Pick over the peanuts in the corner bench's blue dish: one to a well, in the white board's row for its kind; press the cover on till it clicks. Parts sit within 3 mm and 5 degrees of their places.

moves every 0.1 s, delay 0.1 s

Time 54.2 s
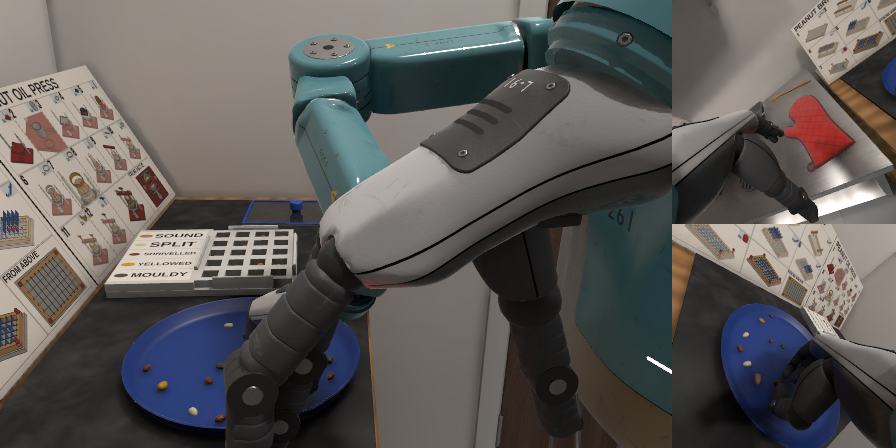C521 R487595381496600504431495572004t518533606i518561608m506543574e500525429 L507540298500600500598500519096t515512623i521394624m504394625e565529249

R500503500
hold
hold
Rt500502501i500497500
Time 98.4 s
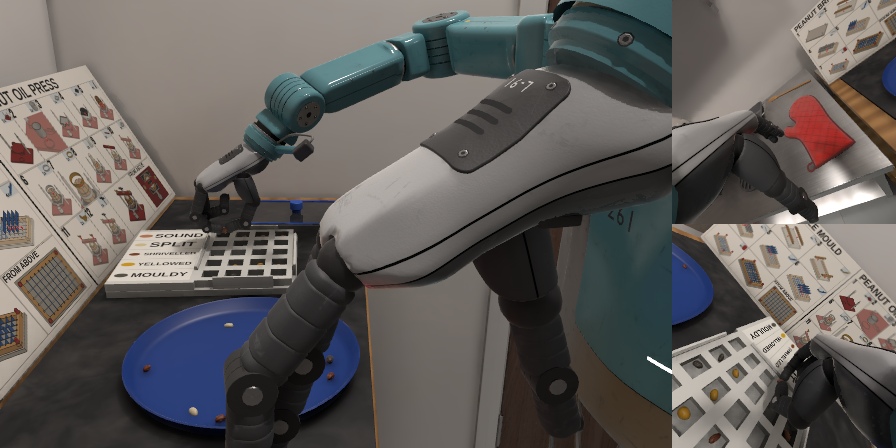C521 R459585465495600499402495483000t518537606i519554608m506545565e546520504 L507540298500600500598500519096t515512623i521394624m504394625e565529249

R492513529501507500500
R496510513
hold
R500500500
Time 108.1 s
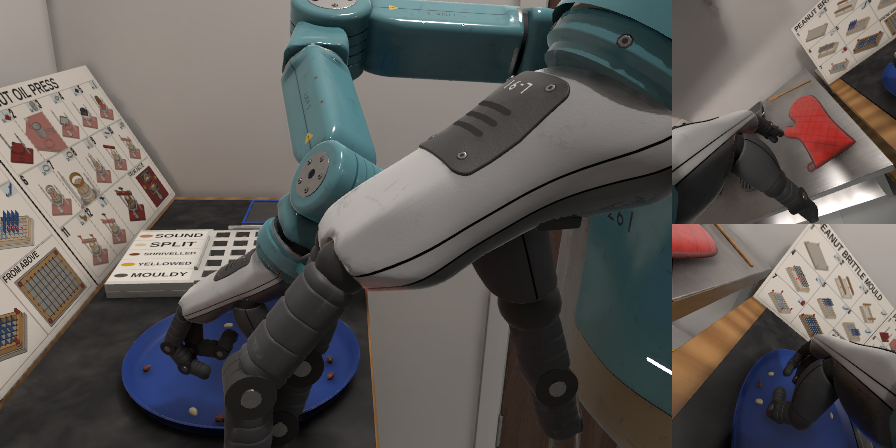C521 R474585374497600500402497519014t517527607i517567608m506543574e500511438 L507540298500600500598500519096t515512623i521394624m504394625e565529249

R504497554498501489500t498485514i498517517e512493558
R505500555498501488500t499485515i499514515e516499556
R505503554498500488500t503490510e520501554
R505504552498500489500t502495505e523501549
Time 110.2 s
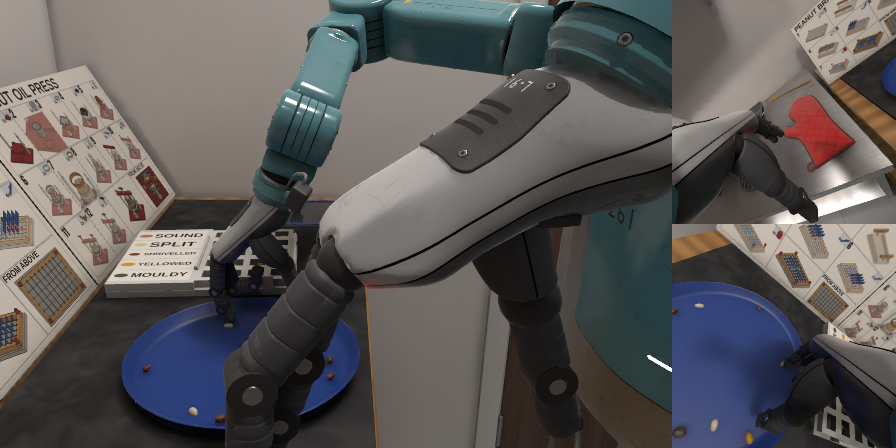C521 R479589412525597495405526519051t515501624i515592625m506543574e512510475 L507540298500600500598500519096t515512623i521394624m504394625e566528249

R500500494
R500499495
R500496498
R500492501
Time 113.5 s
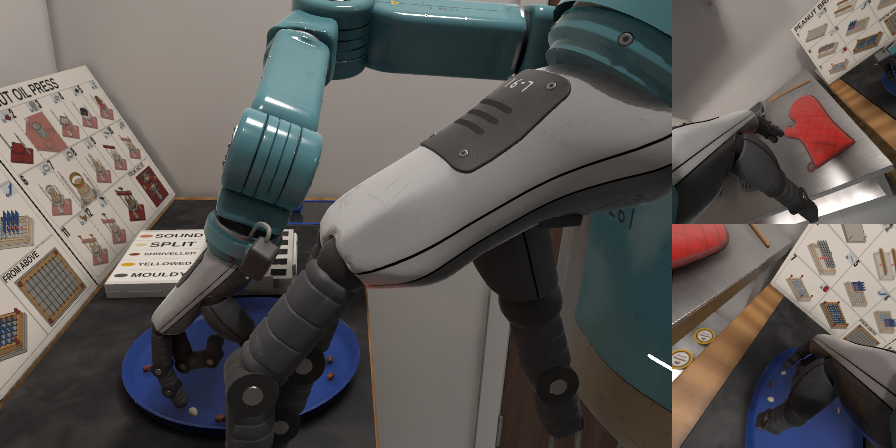C521 R474587368525597495405526519051t515501624i516592625m506543574e500511434 L507540298500600500598500519096t515512623i521394624m504394625e566528249

R502503502
R504501504
R505500504
R505500504
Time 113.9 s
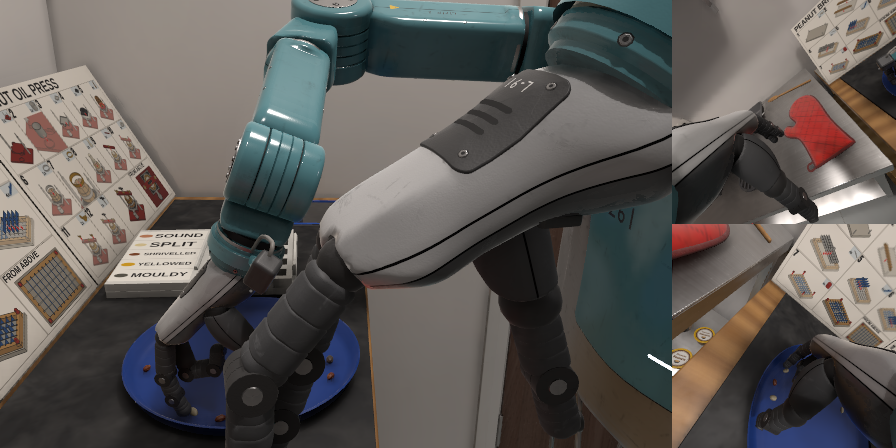C521 R475589369525597495405526519051t515501624i516592625m506543574e500512435 L507540298500600500598500519096t515512623i521394624m504394625e566528249

R504500504
R504500505
R505500505
R505500504
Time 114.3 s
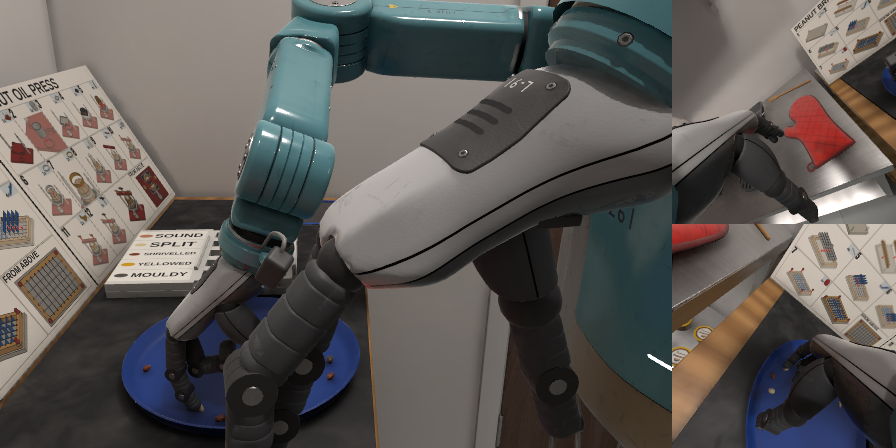C521 R477589370525597495405526519051t515501624i516592625m506543574e500512437 L507540298500600500598500519096t515512623i521394624m504394625e566528249

R504500504
R504500504
R505500504
R505500504
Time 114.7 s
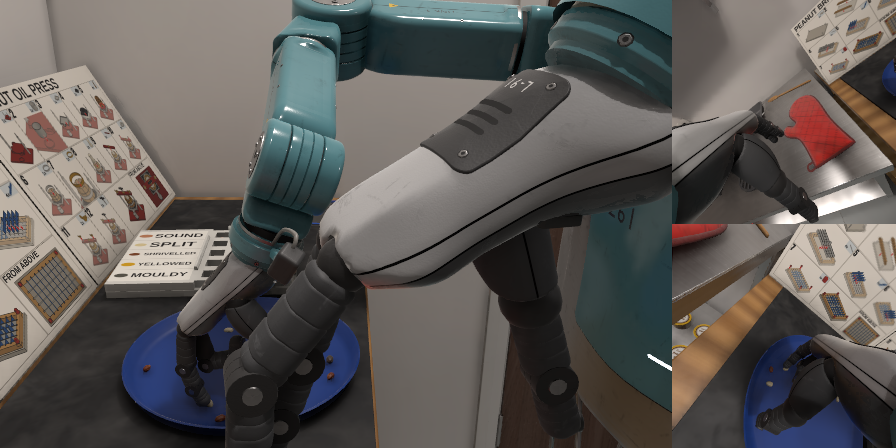C521 R479589372525597495405526519051t515501624i516592625m506543574e500511439 L507540298500600500598500519096t515512623i521394624m504394625e566528249

R502496502
R499492500
R499488499
R500486499
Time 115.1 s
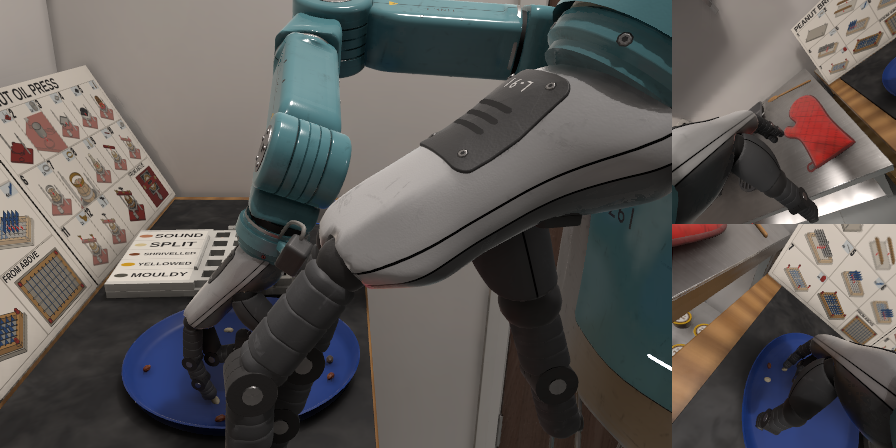C521 R480587373525597495405526519051t515501624i516592625m506543574e500511440 L507540298500600500598500519096t515512623i521394624m504394625e566528249

R500490500
hold
hold
hold
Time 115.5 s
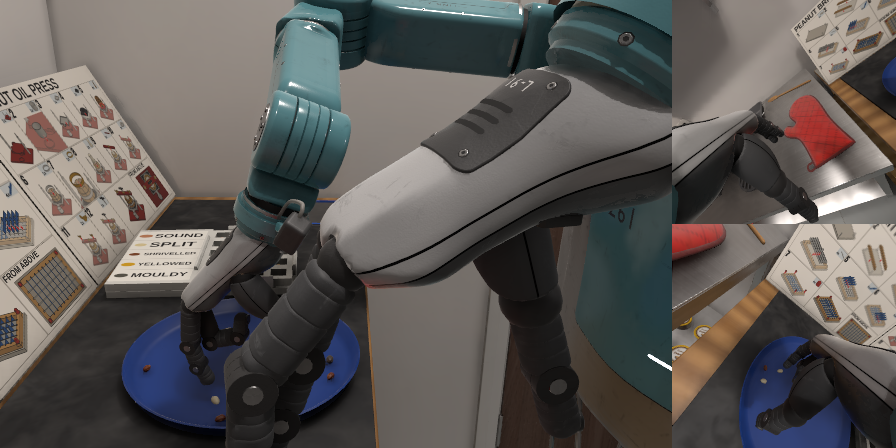C521 R480583373525597495405526519051t515501624i516592625m506543574e500509441 L507540298500600500598500519096t515512623i521394624m504394625e566528249

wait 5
R508500505e501495505
R519500511
R535499520
R549499527
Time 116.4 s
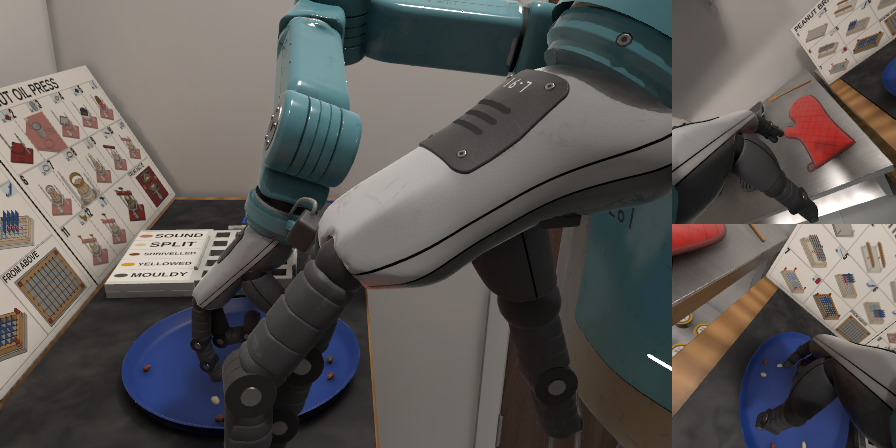C521 R483583375525597495405526519051t515501624i516592625m506543574e500507443 L507540298500600500598500519096t515512623i521394624m504394625e566528249

R555500531500501500500e504496524
R554502530e504497517
R541503523e502499513
R527503515e501501506
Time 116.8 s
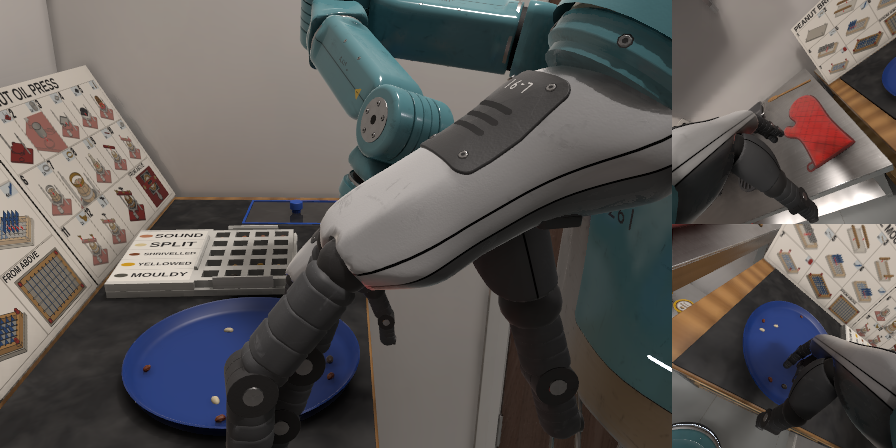C521 R505583387524597494405525520051t515501624i516592625m506543574e502506452 L507540298500600500598500519096t515512623i521394624m504394625e566528249

R513503508
hold
hold
hold
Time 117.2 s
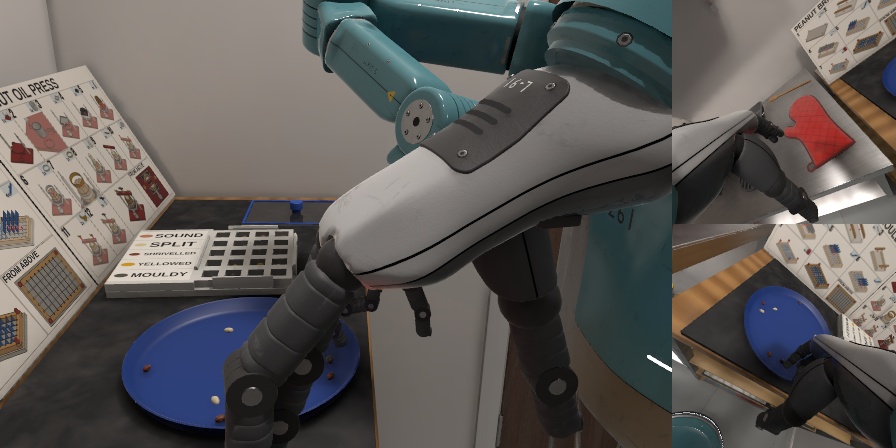C521 R512584391525597495405525520051t515501624i516592625m506543574e503507453 L507540298500600500598500519096t515512623i521394624m504394625e566528249

R500500498500504499500
R499500496500509499500
R499500496500512500500
R499500496500511501500
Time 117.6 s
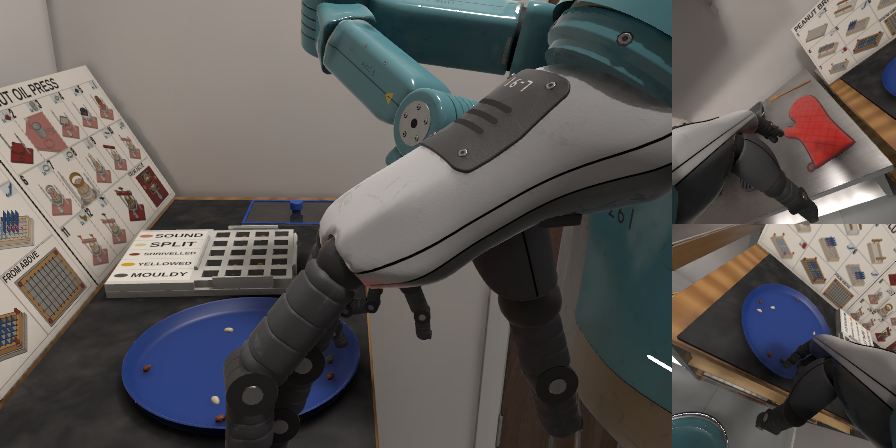C521 R512584390525596492408526528051t515501624i516592625m506543574e502507452 L507540298500600500598500519096t515512623i521394624m504394625e566528249

R500506498500507500500
R500512499
R500512500
R499507500
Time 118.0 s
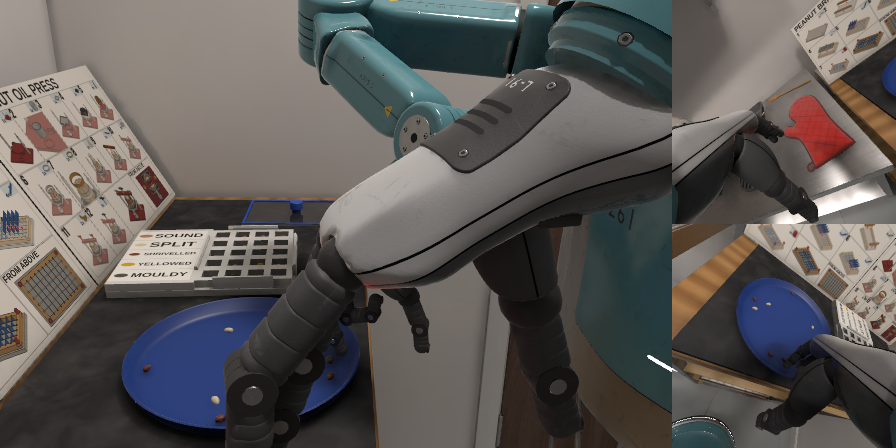C521 R512587389524597490410526536051t515501624i516592625m506543574e501509449 L507540298500600500598500519096t515512623i521394624m504394625e566528249

R497503500
R495501500
R494500501
R494500501
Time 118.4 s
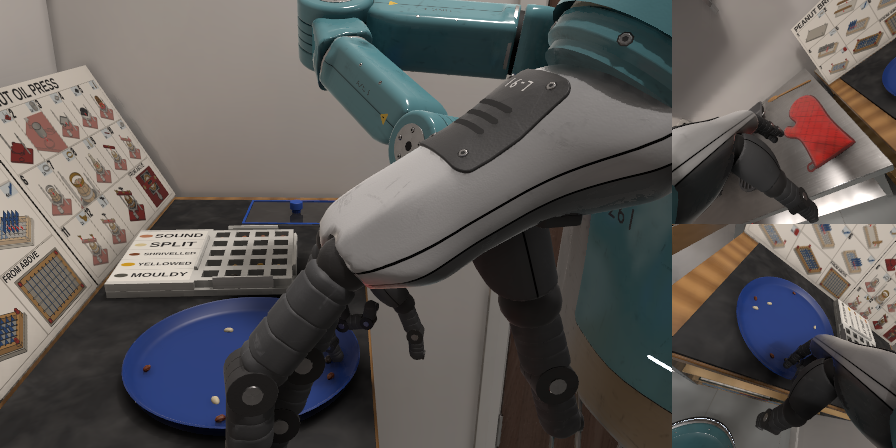C521 R510589389524597490410526536051t515501624i516592625m506543574e501511449 L507540298500600500598500519096t515512623i521394624m504394625e566528249

R494500500
R494500500
R493500500
R493500500
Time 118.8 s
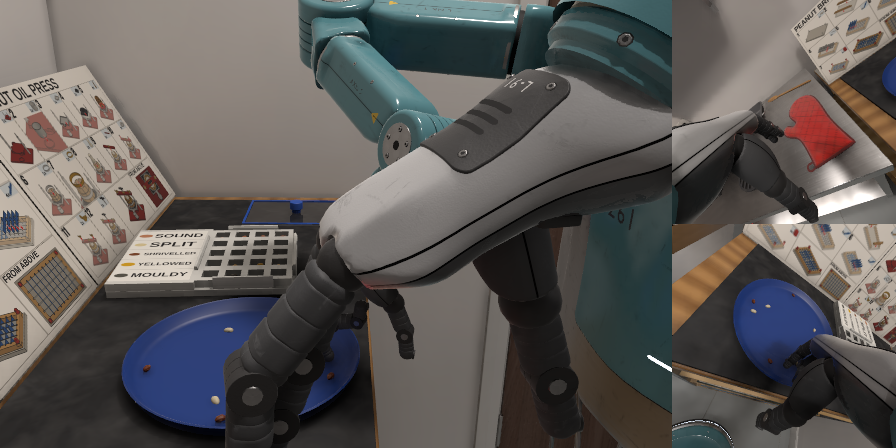C521 R508589389524597490410526536051t515501624i516592625m506543574e501511450 L507540298500600500598500519096t515512623i521394624m504394625e566528249

R494500500
R494500500e500496501
R494500500
R494499500
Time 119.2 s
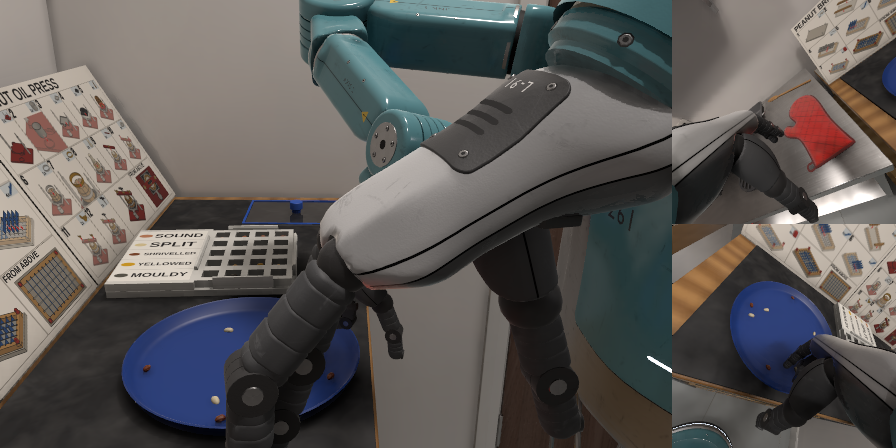C521 R505589389524597490410526536051t515501624i516592625m506543574e502510451 L507540298500600500598500519096t515512623i521394624m504394625e566529249

R497496500
R500492500
R502488500
R501486500
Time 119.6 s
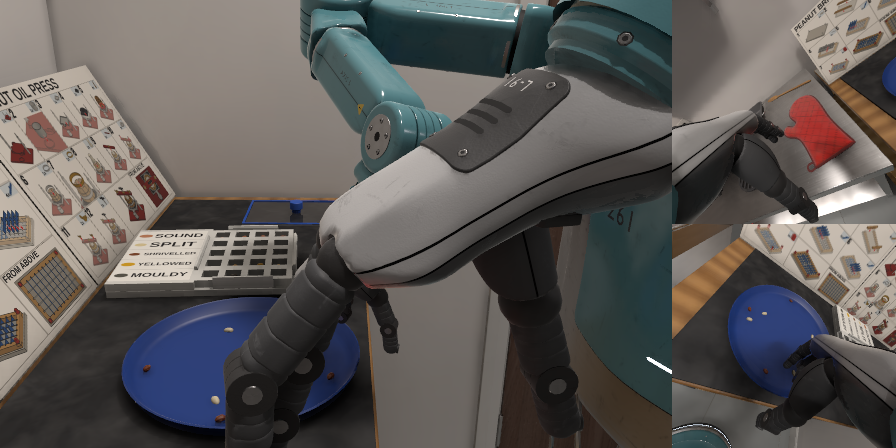C521 R504586389524597490410526536051t515501624i516592625m506543574e502509452 L507540298500600500598500519096t515512623i521394624m504394625e565529249

R500491500
R500497500
R500500500
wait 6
R503500496
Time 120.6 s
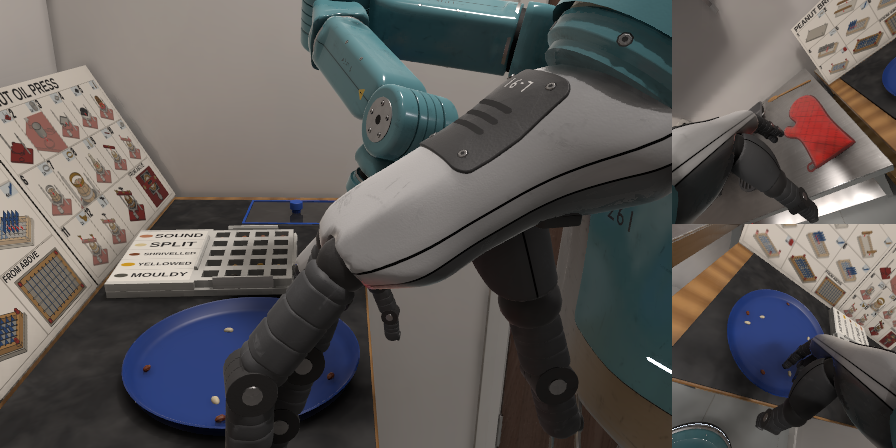C521 R504583389524597490410526536051t515501624i516592625m506543574e502507452 L507540298500600500598500519096t515512623i521394624m504394625e565529249

R507501492
R513502485
R517502480
R515502483
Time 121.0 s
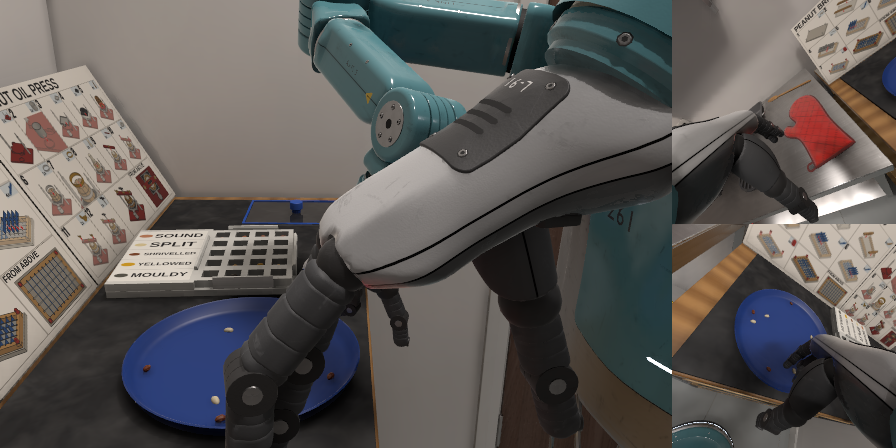C521 R507584386524597490410526536051t515501624i516592625m506543574e501507448 L507540298500600500598500519096t515512623i521394624m504394625e565529249

R510501489
R505501495
hold
hold
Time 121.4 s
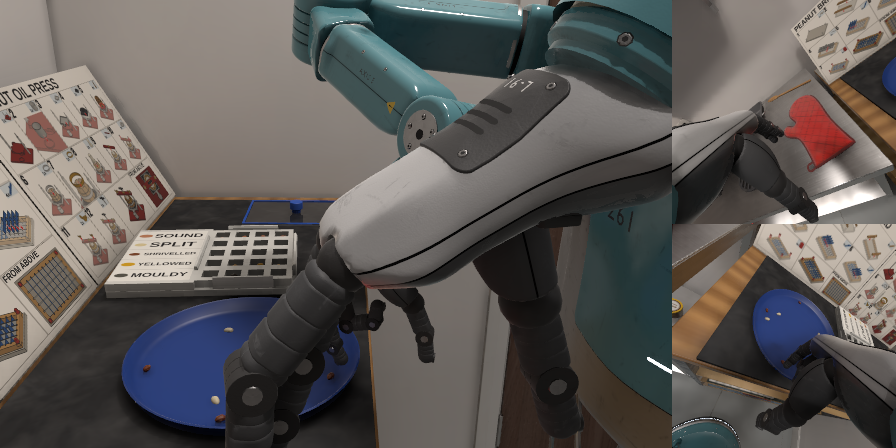C521 R512584380524597490410526536051t515501624i516592625m506543574e500508441 L507540298500600500598500519096t515512623i521394624m504394625e565529249

hold
R500505500
R500510500e500503497
R500511500
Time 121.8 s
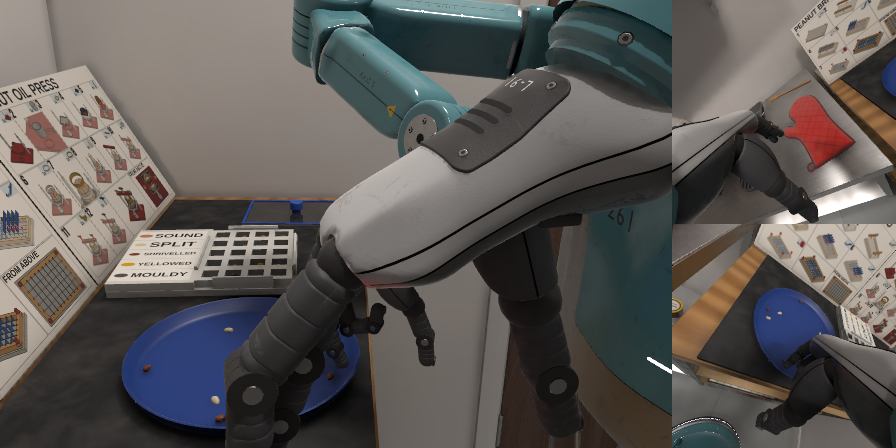C521 R512586380524597490410526536051t515501624i516592625m506543574e500509441 L507540298500600500598500519096t515512623i521394624m504394625e565529249

R499507500
R497505501
R495502502
R494501502
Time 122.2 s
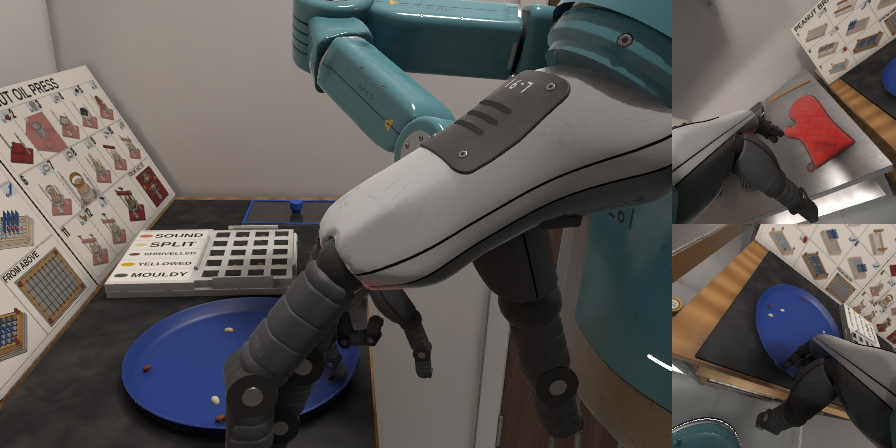C521 R511588380524596490410526536051t515501624i516592625m506543574e500510440 L507540298500600500598500519096t515512623i521394624m504394625e566528249

R494500502
R494500502
R494500502
R494500502
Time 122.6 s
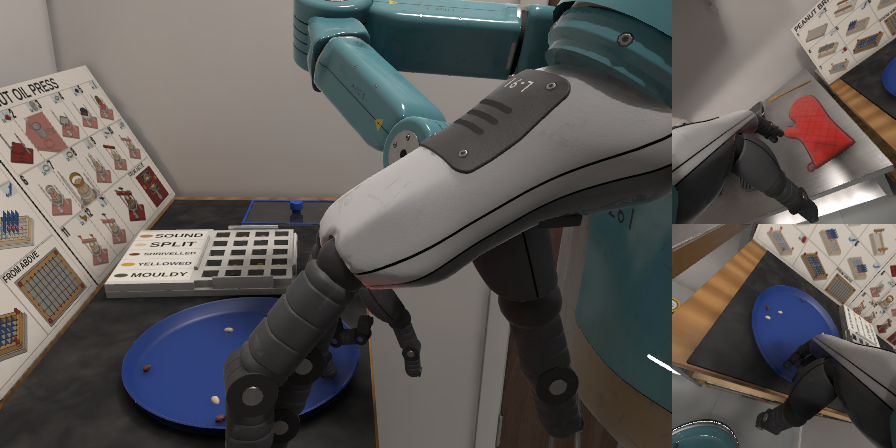C521 R508589381524597490410526536051t515501624i516592625m506543574e500510442 L507540298500600500598500519096t515512623i521394624m504394625e566528249

R494500502
R494500502
R494500502
R494500502
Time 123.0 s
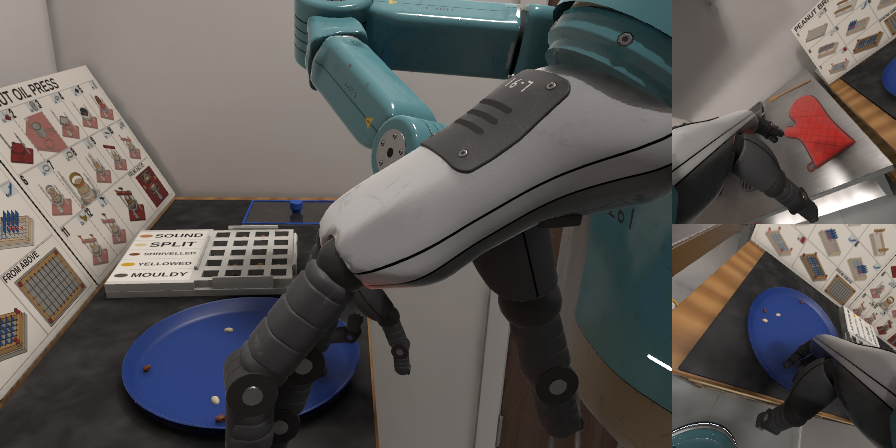C521 R506589382524597490410526536051t515501624i516592625m506543574e500510444 L507540298500600500598500519096t515512623i521394624m504394625e566528249

R495499502
R498496501
R500492500
R501488500
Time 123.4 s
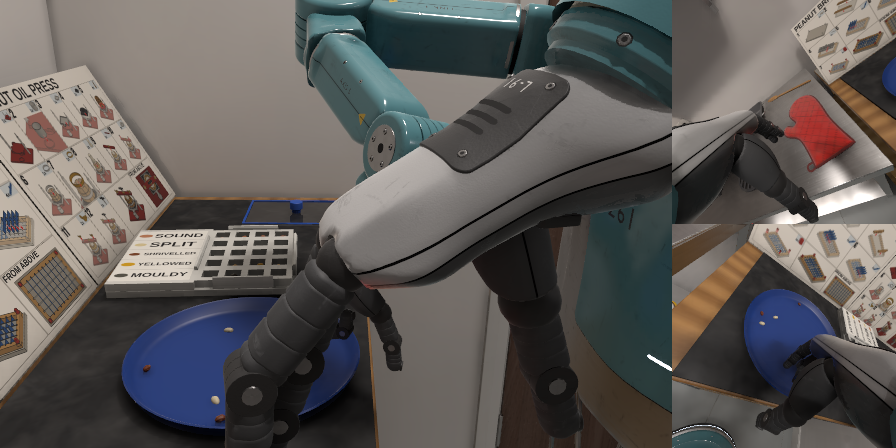C521 R504587383524597490410526536051t515501624i516592625m506543574e500510445 L507540298500600500598500519096t515512623i521394624m504394625e566528249

R501486500
R500490500
hold
hold
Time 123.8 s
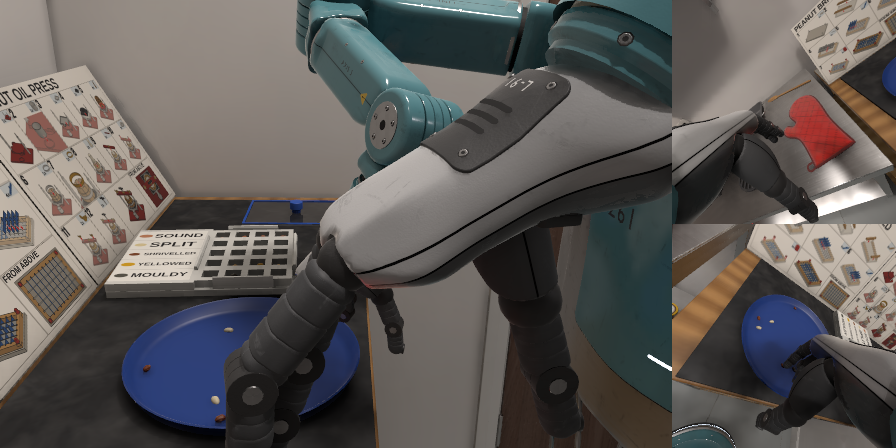C521 R505583383524597490410526536051t515501624i516592625m506543574e501507446 L507540298500600500598500519096t515512623i521394624m504394625e566528249

hold
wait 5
R501500509500504500500
R501500521500509500500e503496516
R501500539500517500500
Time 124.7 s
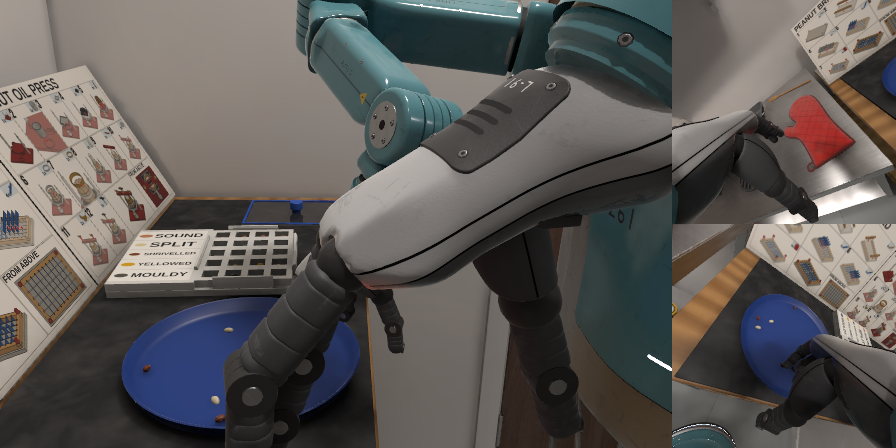C521 R505583384524597490411526537051t515501624i516592625m506543574e501507447 L507540298500600500598500519096t515512623i521394624m504394625e566528249

R502500551500522500500
R502501545500520500500
R502502529501513500500
R501502513501506500500
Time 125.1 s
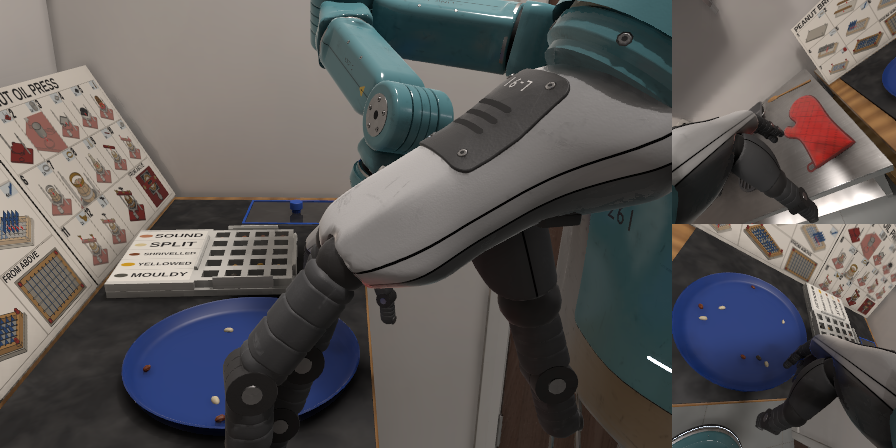C521 R506583402520596483424526559051t515501624i516592625m506543574e505507462 L507540298500600500598500519096t515512623i521394624m504394625e565528249

R500501504
hold
hold
R500503500
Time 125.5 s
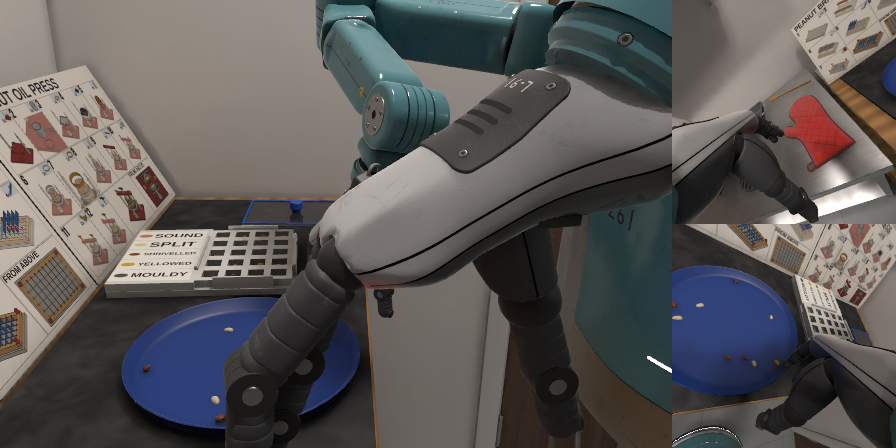C521 R506584405519597483427526564051t515501624i516592625m506543574e506508465 L507540298500600500598500519096t515512623i521394624m504394625e565529249

R500506500
R500507500
R499507499
R498507498
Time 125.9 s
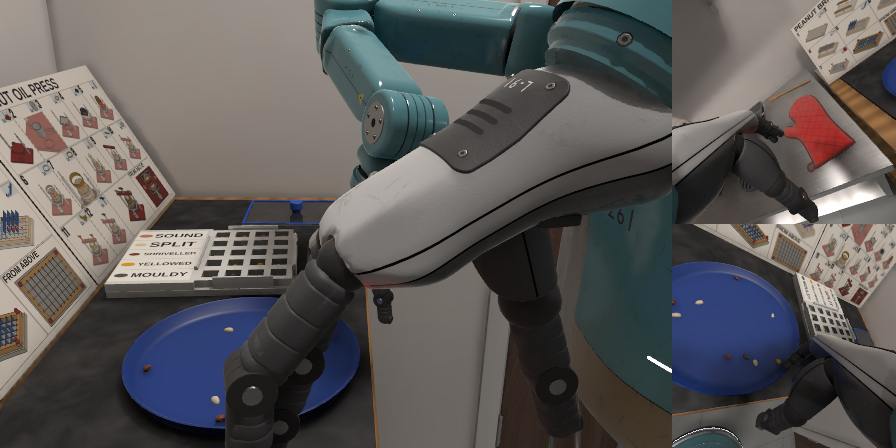C521 R506586405519597483427526564051t515501624i516592625m506543574e506509465 L507540298500600500598500519096t515512623i521394624m504394625e565528249

R497508497i499500500
R496506496
R495503496500501500500e498498494
R495500496
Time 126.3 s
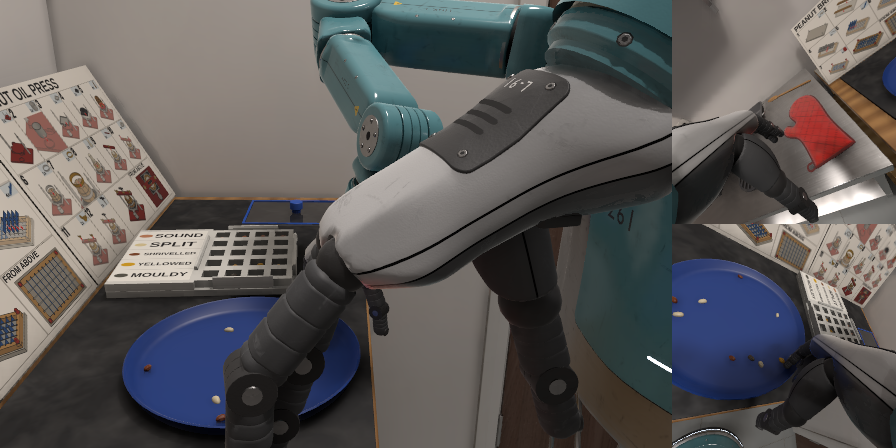C521 R504589404520597483427526564051t515501624i515592625m506543574e505511463 L507540298500600500598500519096t515512623i521394624m504394625e565529249

R495500496
R496500496
R496500496
R495500496
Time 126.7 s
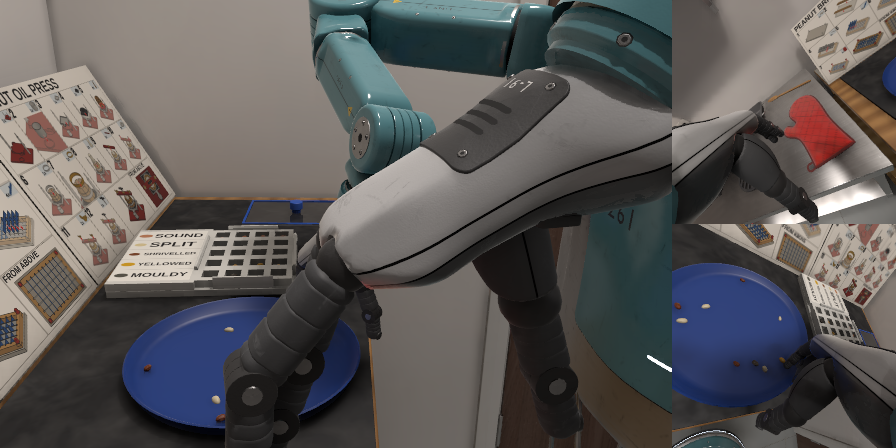C521 R502589402519597483428526564051t515501624i515592625m506543574e505510461 L507540298500600500598500519096t515512623i521394624m504394625e566528249

R495500496
R496500496
R495500496
R495500496
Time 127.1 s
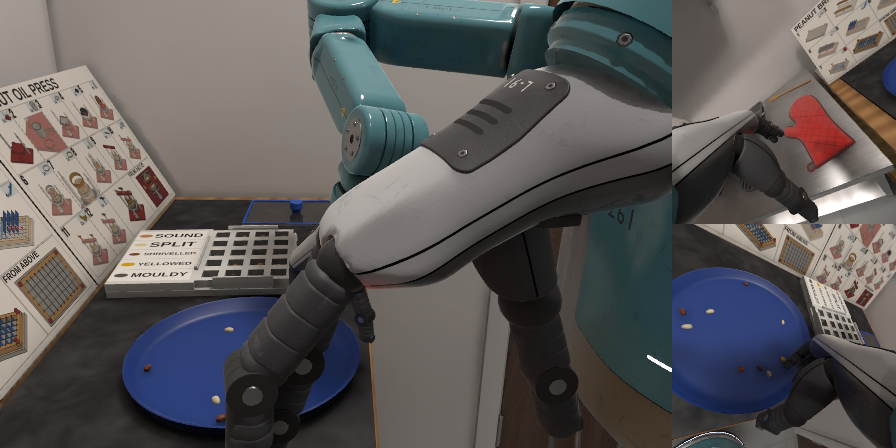C521 R500589401519597483428526564051t515501624i515592625m506543574e504510460 L507540298500600500598500519096t515512623i521394624m504394625e566528249

R496499496
R498496498
R500492500
R501488501
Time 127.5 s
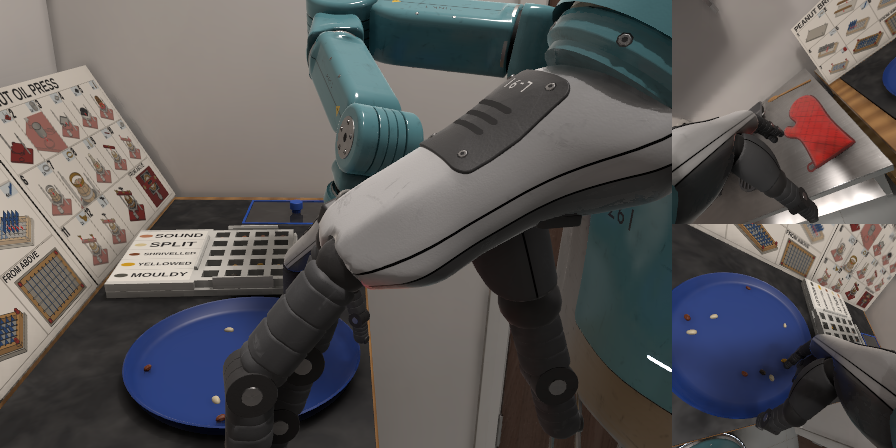C521 R499588399519597483428526564051t515501624i515592625m506543574e504510459 L507540298500600500598500519096t515512623i521394624m504394625e566528249

R501486501
R500490501
R500496500
hold
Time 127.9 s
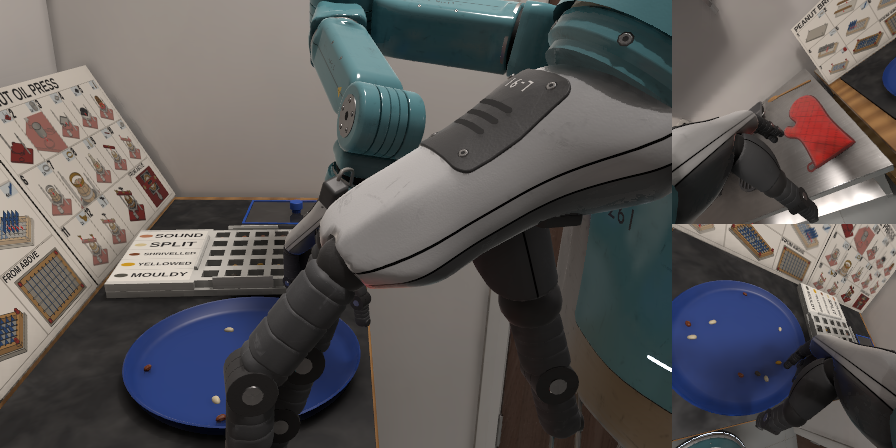C521 R499583400519597483428526564051t515501624i515592625m506543574e505507460 L507540298500600500598500519096t515512623i521394624m504394625e566528249

hold
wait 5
R498504499503499503500t500504497i500493492
R496506497506498506500t500510491i501487484
R494506494510497511500t500513483i501488483
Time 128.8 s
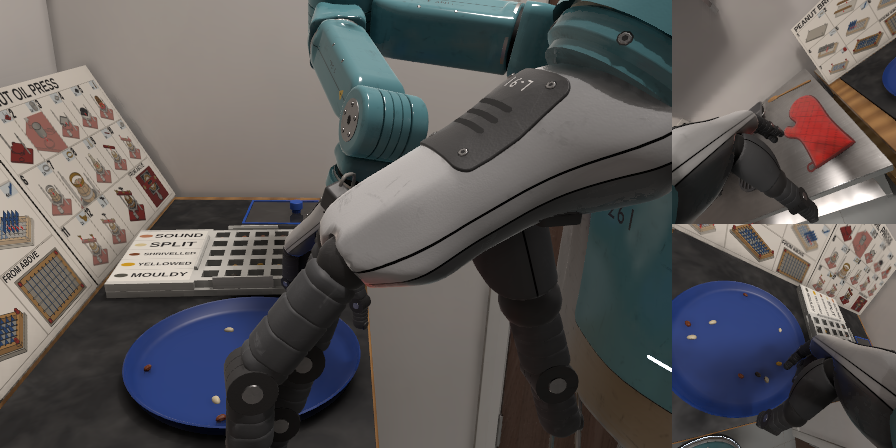C521 R499584399517598486427522564045t516504623i515586621m506543574e504507459 L507540298500600500598500519096t515512623i521394624m504394625e566528249

R492506492512496516500i501491490
R493513493511496515500t501510491i502490497e493505460
R496520495507497510500t501510497i501489500e495509471
R498515498t501510499i501488500
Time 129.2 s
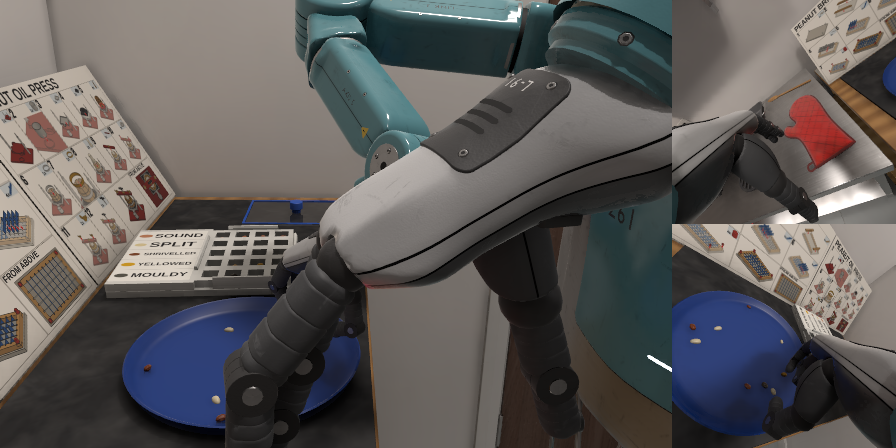C521 R495589397498600502421498562024t516518607i517572608m506543574e501509445 L507540298500600500598500519096t515512623i521394624m504394625e566528249

Rt501509499i500495500
Rt501507499i501494499
R500500500501500500500
Rt500502500i500499499
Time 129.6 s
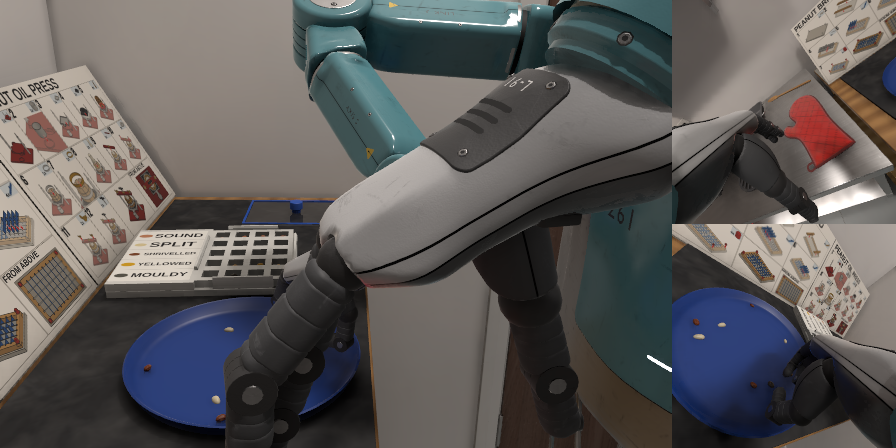C521 R495591397496600503421495561009t517529606i518563608m506543574e500511441 L507540298500600500598500519096t515512623i521394624m504394625e566528249

R500501500500500500500t500497500i501496499m500501499
Rt500499500i500499500m500501500
Rt500502500i500501500
Rt500503500i500499500m501500500
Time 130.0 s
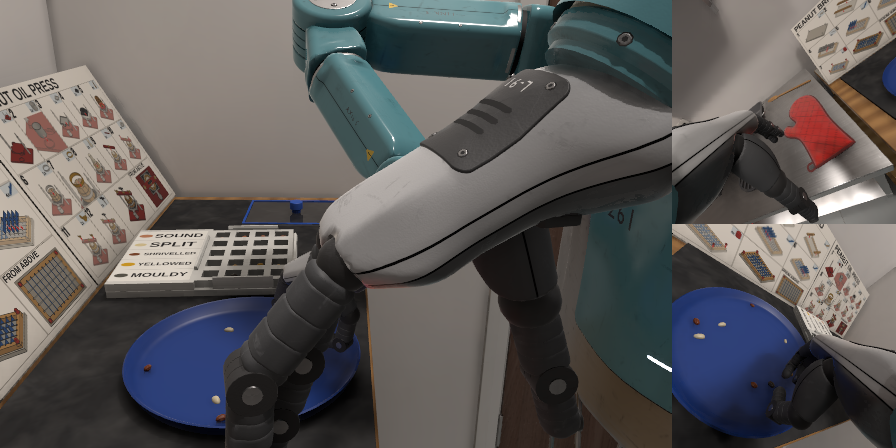C521 R494591397496600503421495561008t518529606i518560607m506544574e500511441 L507540298500600500598500519096t515512623i521394624m504394625e566528249

R499503499t500503500i500500501m500500501
R497510497t500501500i500498500m500499500
R496514496t500501500i499500500m500500501
R497510498t500501499i500498499m500500499
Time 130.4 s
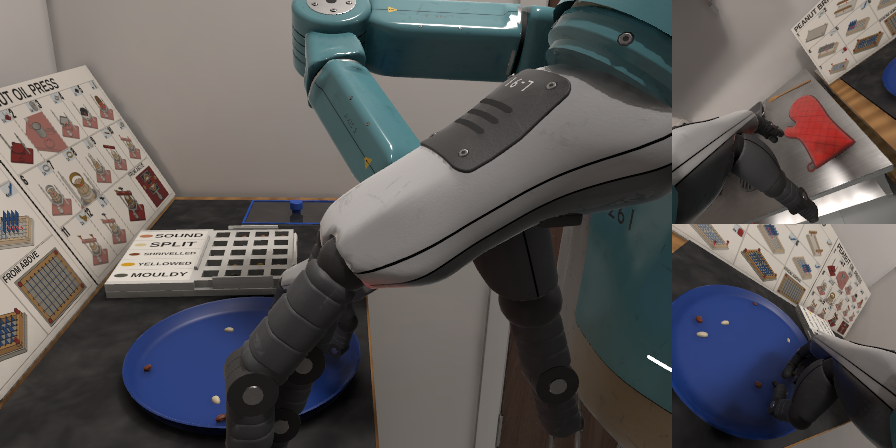C521 R494594396496600503421495561005t518532606i518560608m506543574e500512440 L507540298500600500598500519096t515512623i521394624m504394625e566528249

R500505499t500501500i500501500m500501500
Ri500501500
R500501500i500501500m500500501
Rt500502500i500498500
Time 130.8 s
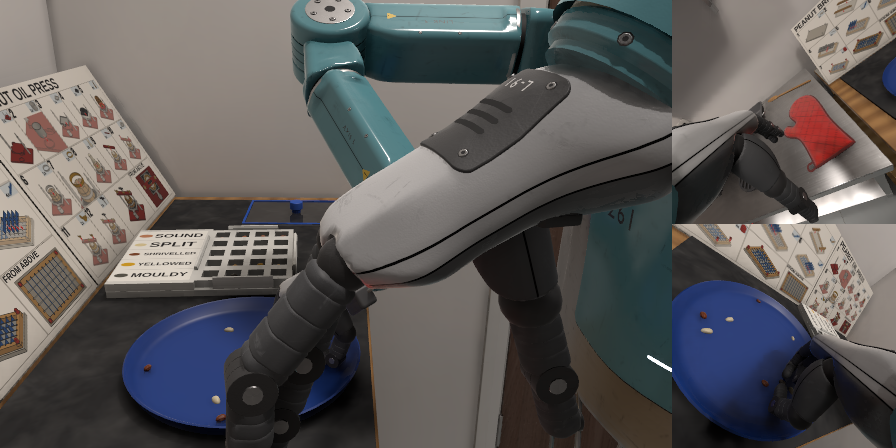C521 R493596396496600503421495561005t517533606i518561608m506544574e499514439 L507540298500600500598500519096t515512623i521394624m504394625e566528249

Rt500504500i500495500
R500500500t500504500
Ri501495500
Ri501495500
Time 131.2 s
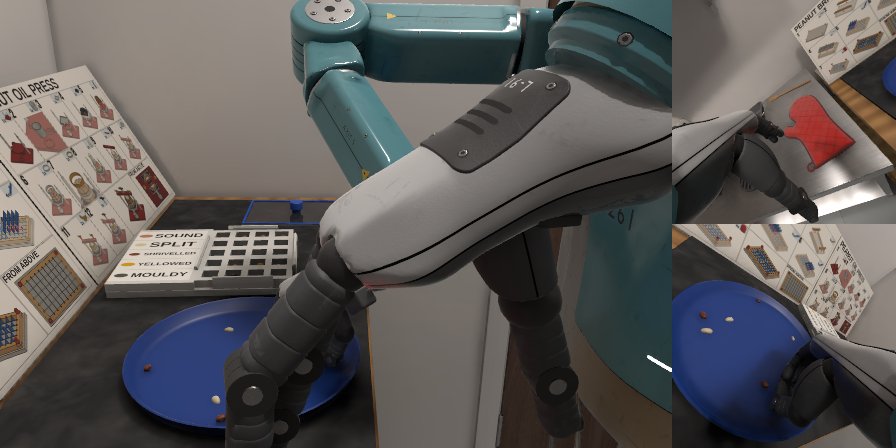C521 R493596396496600503421495561000t518537606i518557608m506543574e500514439 L507540298500600500598500519096t515512623i521394624m504394625e566528249

Rt500501500i501495500
Rt500499499i500499499m500500499
Rt501501498i500498498m500500497
Ri500499498
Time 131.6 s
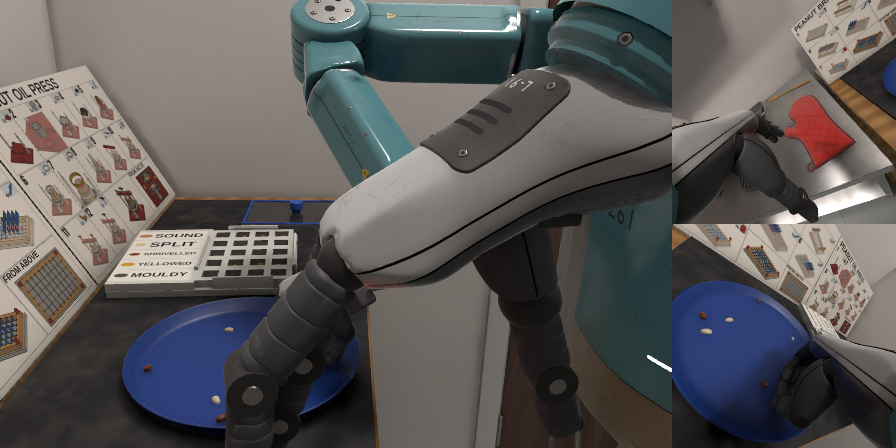C521 R493596396496600503421495561000t517536606i519554608m506544574e500514439 L507540298500600500598500519096t515512623i521394624m504394625e566528249

R500499500t500504499i500497499m500500497
R500496500m500500497
R501494501m500500497
R502493502m500500497
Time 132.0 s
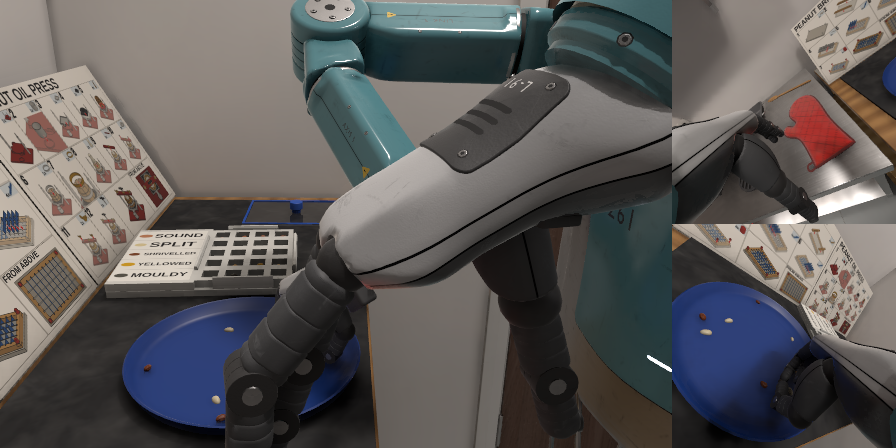C521 R493595396496600503421495561000t517537606i519554608m506544570e500514440 L507540298500600500598500519096t515512623i521394624m504394625e566528249

R502491503t501503499i501496498m500500497
R503490503m500500497
R502494502
Rm500501498
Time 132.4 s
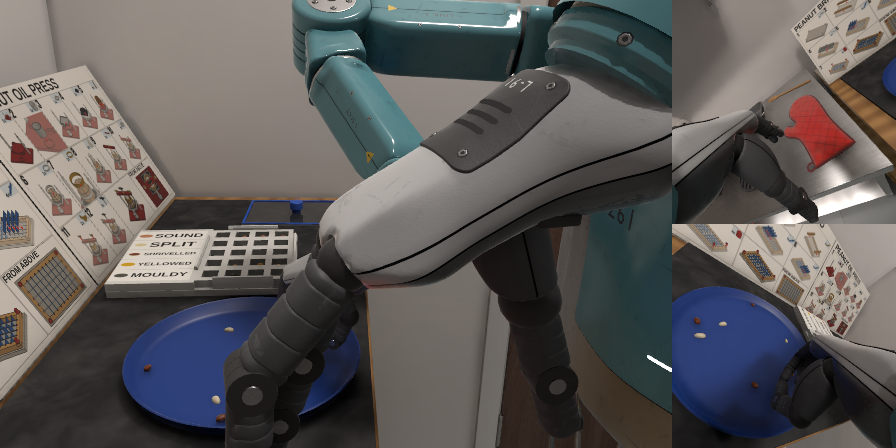C521 R495591397496600503421495561000t518537606i519554608m506544566e500512441 L507540298500600500598500519096t515512623i521394624m504394625e566528249

R500500500
hold
R499499501
R495489506500498500500
R489480513500495500500e505480521
R479481525500491500500e509478538
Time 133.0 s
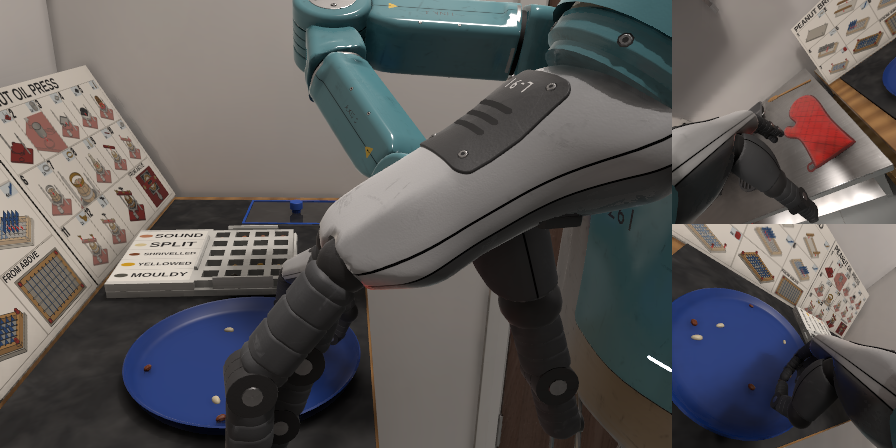C521 R494590398496600503420495560000t518537606i519554608m506545565e500510443 L507540298500600500598500519096t515512623i521394624m504394625e566528249

R469489537500488500500e515483553
R464495543500486500500e521495562
R463497543500485500500e527510567
R463500543500485500500e531519562
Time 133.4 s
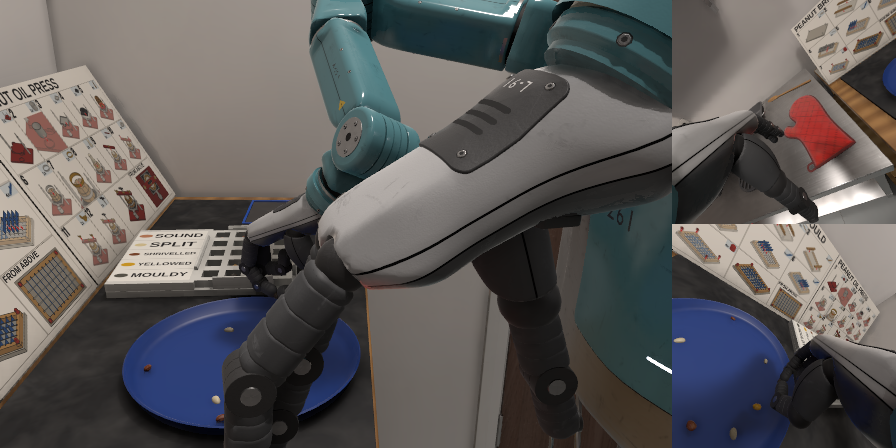C521 R482584412496600502412495546000t518537606i519554608m506545565e506503463 L507540298500600500598500519096t515512623i521394624m504394625e565528249

R463502544500485501500e534521554
R463504544500485501500
R464505543500485501500
R471509534500488501500
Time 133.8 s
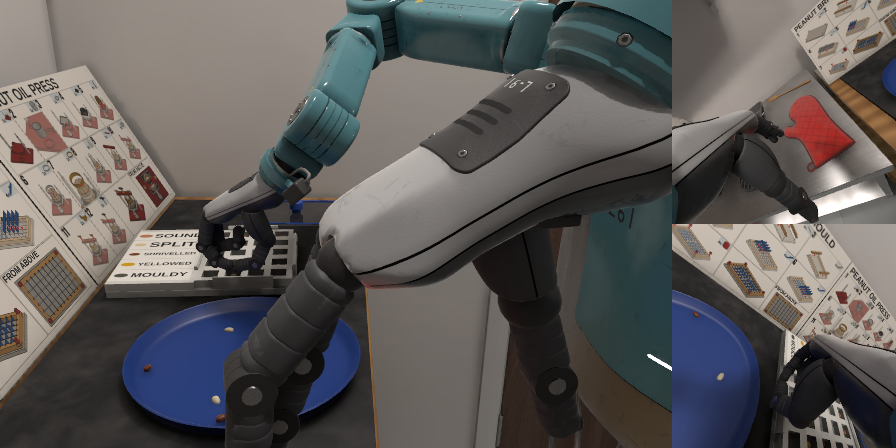C521 R467585430496600501404495526000t518537606i519554608m506545565e520511486 L507540298500600500598500519096t515512623i521394624m504394625e566528249

R481514522500493500500
R491511510500497500500
R497504503
hold
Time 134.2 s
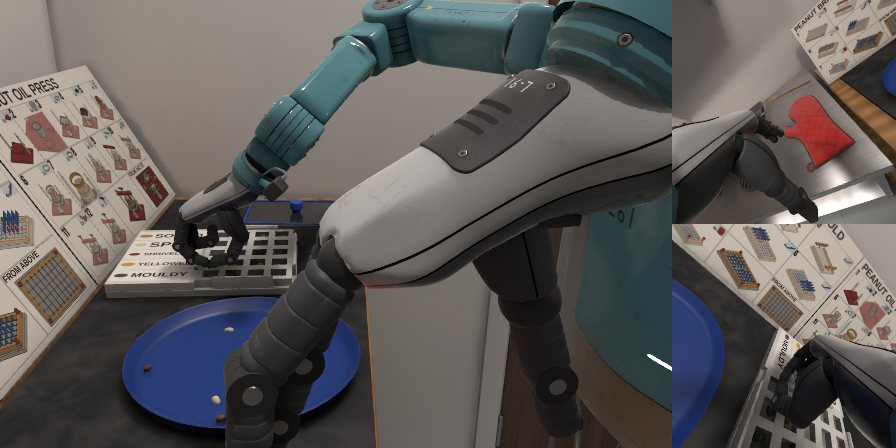C521 R458589441495600501401495514000t518537606i519554608m506545565e525513491 L507540298500600500598500519096t515512623i521394624m504394625e566528249

hold
R500505500
R500508499t500502499i500497499
R500506499499499500500t500501500i500499500
